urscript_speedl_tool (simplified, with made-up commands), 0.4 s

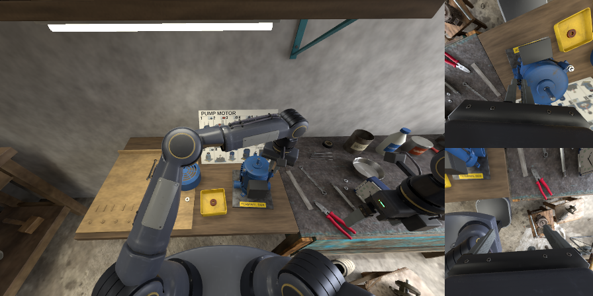R 372 404 132, 0 100 0, 100 0 3, 104. L 199 500 359, -1 100 0, -91 -1 41, 9. Base. Camera 1576, 0 73 69, 100 0 0

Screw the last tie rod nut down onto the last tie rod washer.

right: speedl(in_tool([0.000, 0.000, 0.000, 0.00, 0.00, 0.00]), a=5)
right: rq_move(14)
left: speedl(in_tool([0.002, -0.001, 0.000, 0.00, -0.01, 0.02]), a=5)
left: rq_move(198)
set_base([0.000, 0.000, 0.000])
